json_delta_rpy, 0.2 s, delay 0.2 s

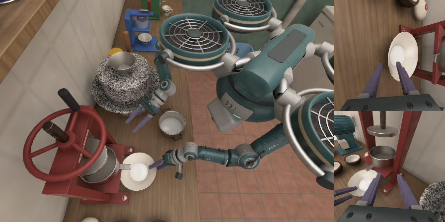R 435 -273 240, 86 -8 -50, -10 -100 0, 45. L 458 -98 66, 55 -35 -76, 57 -51 64, 40. Camera 567 32 882, -40 -34 -85, -71 70 5

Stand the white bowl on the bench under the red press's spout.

{"left": {"position": {"x": -17.4, "y": 10.7, "z": 32.4}}}
